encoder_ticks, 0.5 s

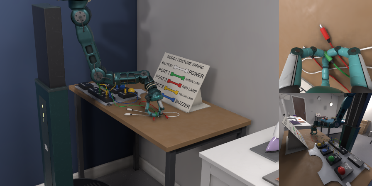R joints 30 8 85 -53 -66 -110, 385 -311 3, 1 -31 -95, -2 95 -31, 11, tips 0 -13 135, 13 7 136, -12 7 136. Torso joints 769. Base. Camera -753 -1921 825, 50 80 -33, 85 -53 0
2386,2144,3012,1448,1297,793,11,0,-13,135,13,7,136,-12,7,136,769,0,0,2048

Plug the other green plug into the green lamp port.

2375,2136,3084,1464,1250,747,0,0,-12,134,8,5,134,-7,4,133,769,0,0,2048
